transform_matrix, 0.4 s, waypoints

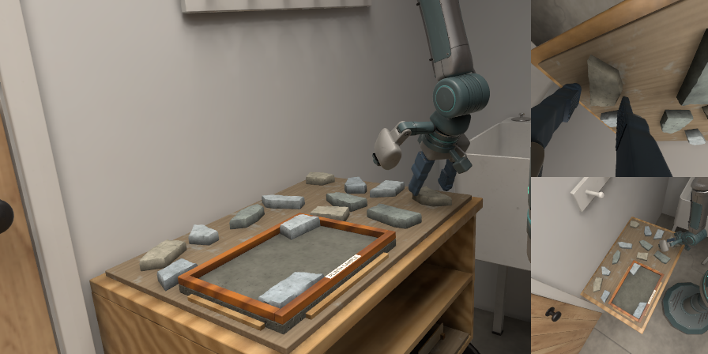R 436 -163 49, 46 -25 -85, 59 80 8, 59. Base. Camera 2 836 397, 63 -72 -27, -77 -64 -9
matrix: -0.664 0.589 0.461 0.436 0.540 0.804 -0.250 -0.163 -0.518 0.083 -0.852 0.049; gripper: 0.059
base: 0.000 0.000 0.000

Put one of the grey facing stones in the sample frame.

matrix: -0.670 0.582 0.460 0.439 0.530 0.810 -0.252 -0.167 -0.520 0.075 -0.851 0.040; gripper: 0.019
base: 0.000 0.001 0.000
